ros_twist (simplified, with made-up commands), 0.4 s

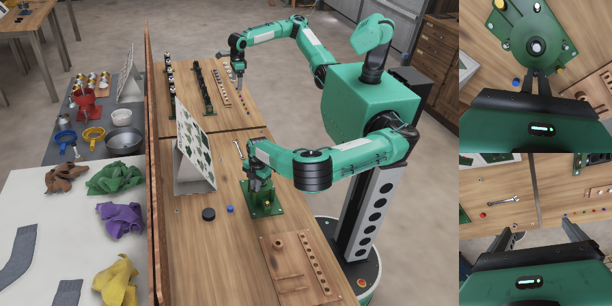R 437 -504 293, 0 0 -100, 0 -100 0, 110. L 488 55 104, 0 0 -100, -58 82 0, 12. Base. Camera 818 1016 1083, -17 -76 -62, -98 22 1

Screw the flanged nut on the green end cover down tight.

right_twist: {linear: {x: 0.000, y: 0.000, z: 0.000}, angular: {x: 0.00, y: 0.00, z: 0.00}}
right_gripper: {position: 0.110}
left_twist: {linear: {x: 0.000, y: 0.000, z: 0.000}, angular: {x: -0.02, y: -0.01, z: -1.93}}
left_gripper: {position: 0.000}
cmd_vel: {linear: {x: 0.000, y: 0.000}, angular: {z: 0.000}}
